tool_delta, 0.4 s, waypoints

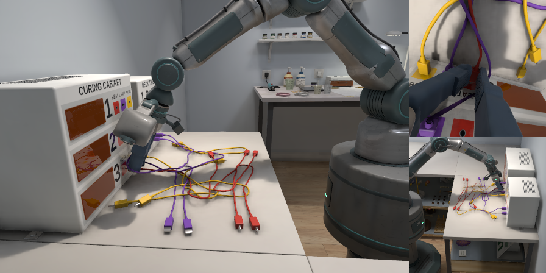R -185 263 607, -39 92 -6, -4 -8 -100, 12. Base. Camera 314, -1 30 96, 100 3 0

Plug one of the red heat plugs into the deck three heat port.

R492500502500500500488 B500500500
